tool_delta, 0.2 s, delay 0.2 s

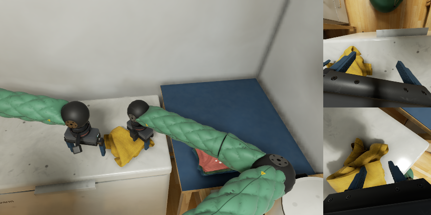R -69 898 633, 0 100 1, 76 0 -65, 60. L -262 801 525, 0 100 0, -99 0 13, 110. Camera 945, 2 73 69, 100 -3 0

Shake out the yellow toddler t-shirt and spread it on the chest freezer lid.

R499500516500500500500 L500500500
